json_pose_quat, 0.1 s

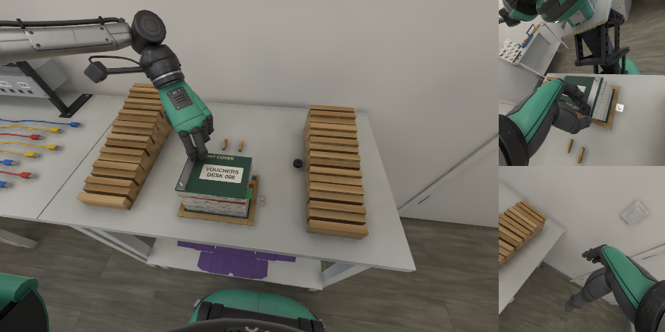R 404 -404 258, 1 1 -100, 100 0 1, 96, tips 15 -12 123, 21 106 124, 4 106 125, -13 107 122, -28 104 102. L 424 188 125, 0 2 -100, 72 70 1, 28, tips 15 -25 124, 24 -68 125, 6 -68 125, -10 -41 62, -21 -40 57. Base. Head 8 45. Camera 143 11 466, 59 10 -80, 14 -99 -2
{"right": {"position": [0.404, -0.404, 0.258], "rotation": [0.001, -0.705, -0.709, -0.008], "gripper": 0.096, "thumb": [0.015, -0.012, 0.123], "index": [0.021, 0.106, 0.124], "middle": [0.004, 0.106, 0.125], "ring": [-0.013, 0.107, 0.122], "little": [-0.028, 0.104, 0.102]}, "left": {"position": [0.424, 0.188, 0.125], "rotation": [0.005, -0.389, -0.921, -0.010], "gripper": 0.028, "thumb": [0.015, -0.025, 0.124], "index": [0.024, -0.068, 0.125], "middle": [0.006, -0.068, 0.125], "ring": [-0.010, -0.041, 0.062], "little": [-0.021, -0.040, 0.057]}, "base": [0.000, 0.000, 0.000], "head": [0.139, 0.785]}

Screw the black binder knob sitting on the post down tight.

{"left": {"position": [0.423, 0.189, 0.124], "rotation": [0.001, -0.163, -0.987, -0.007], "ring": [-0.010, -0.041, 0.064], "little": [-0.021, -0.040, 0.059]}, "head": [0.140, 0.784]}
